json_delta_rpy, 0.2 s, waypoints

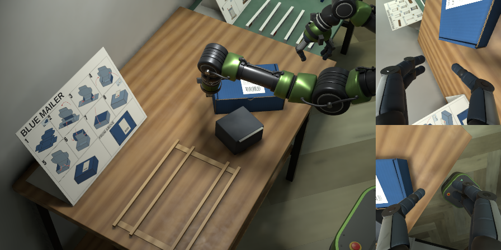R 551 -22 170, -1 -14 -99, -72 -69 10, 53, tips 0 -35 145, 12 34 146, -12 35 147. L 783 287 189, 52 -61 -60, -39 46 -80, 52, tips 0 35 146, 12 -34 146, -12 -34 147. Base. Camera 76 1351 1444, 38 -52 -76, -81 -59 0

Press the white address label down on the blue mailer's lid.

{"done": true}
